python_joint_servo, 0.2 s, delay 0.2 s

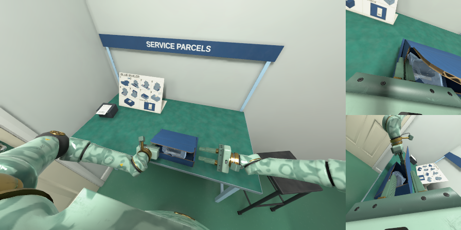R joints 75 35 -129 88 27 47 130, 394 -37 195, 5 98 -19, 54 13 83, 38. L joints 45 48 -102 108 -5 -79 136, 433 225 115, 86 1 -51, 4 -100 4, 2. Torso joints 473. Base. Head 16 45. Camera 107 23 714, 68 20 -70, 28 -96 0
right.servo_j([1.301, 0.609, -2.247, 1.534, 0.476, 0.821, 2.275])
right.gripper.move(0.038)
left.servo_j([0.782, 0.838, -1.775, 1.889, -0.092, -1.374, 2.378])
left.gripper.move(0.002)
torso.move(0.473)
base.move(0.000, 0.000, 0.000)
head.move(0.280, 0.780)

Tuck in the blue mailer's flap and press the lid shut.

right.servo_j([1.211, 0.559, -2.198, 1.381, 0.352, 1.113, 2.360])
left.servo_j([0.784, 0.837, -1.773, 1.889, -0.080, -1.376, 2.374])
left.gripper.move(0.004)
head.move(0.278, 0.780)
